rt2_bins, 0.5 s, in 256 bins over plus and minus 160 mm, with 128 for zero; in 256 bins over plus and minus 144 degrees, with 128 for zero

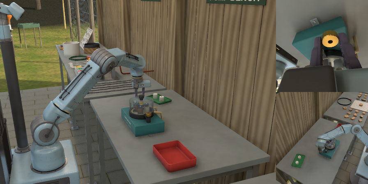R 588 262 115, 0 -1 -100, 99 -16 0, 29. Base. Camera 91 -1230 671, 30 90 -32, 95 -32 -1

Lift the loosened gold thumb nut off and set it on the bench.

0 142 154 100 128 128 87 187 128 128 128
